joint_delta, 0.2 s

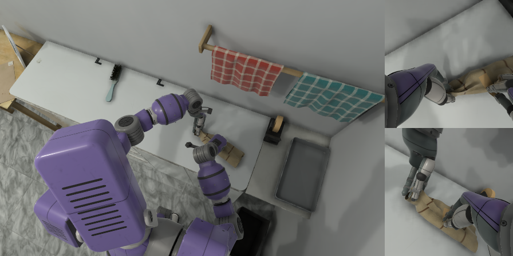R joints 34 13 -37 108 -7 -91 52, 455 -74 845, -5 2 -100, 97 -25 -5, 0, tips 15 43 125, 23 52 126, 4 46 125, -13 47 121. L joints 81 10 -75 50 73 -81 41, 500 27 840, -70 -13 -70, -71 1 70, 0, tips 15 -36 126, 22 -49 125, 4 -49 126, -13 -47 122. Torso joints 484. Base. Camera 144 -190 1965, 30 21 -93, 39 -92 -8

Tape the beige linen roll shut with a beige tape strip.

R496500498498497504503500t501515495i498489496m501497498r500500500 Lt500488497i499505498m500504498 B500500500
